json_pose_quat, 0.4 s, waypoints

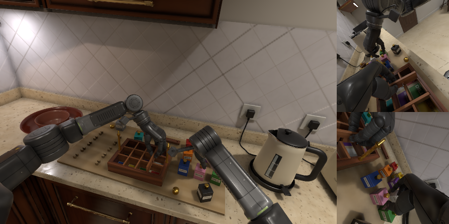R 571 -257 96, 12 -32 -94, 94 34 0, 14, tips 15 26 124, 15 67 126, 6 43 75, -10 40 66, -21 39 60. L 552 -63 89, -14 -5 -99, 1 100 -5, 3, tips 14 -37 124, 20 -54 125, 5 -54 124, -10 -40 66, -22 -39 60. Base. Camera 46 -227 588, 85 20 -49, 28 -96 8
{"right": {"position": [0.571, -0.257, 0.096], "rotation": [0.141, 0.566, 0.806, -0.099], "gripper": 0.014, "thumb": [0.015, 0.026, 0.124], "index": [0.015, 0.067, 0.126], "middle": [0.006, 0.043, 0.075], "ring": [-0.010, 0.040, 0.066], "little": [-0.021, 0.039, 0.060]}, "left": {"position": [0.552, -0.063, 0.089], "rotation": [0.069, -0.009, -0.997, 0.026], "gripper": 0.003, "thumb": [0.014, -0.037, 0.124], "index": [0.020, -0.054, 0.125], "middle": [0.005, -0.054, 0.124], "ring": [-0.010, -0.040, 0.066], "little": [-0.022, -0.039, 0.060]}, "base": [0.000, 0.000, 0.000]}

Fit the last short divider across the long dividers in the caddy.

{"right": {"position": [0.571, -0.257, 0.095], "thumb": [0.016, 0.026, 0.124], "index": [0.015, 0.068, 0.126], "ring": [-0.010, 0.041, 0.066], "little": [-0.020, 0.039, 0.059]}, "left": {"position": [0.555, -0.061, 0.085], "rotation": [0.084, -0.009, -0.996, 0.025], "gripper": 0.000, "thumb": [0.015, -0.042, 0.122], "index": [0.020, -0.051, 0.124], "middle": [0.005, -0.052, 0.124], "little": [-0.021, -0.039, 0.060]}}
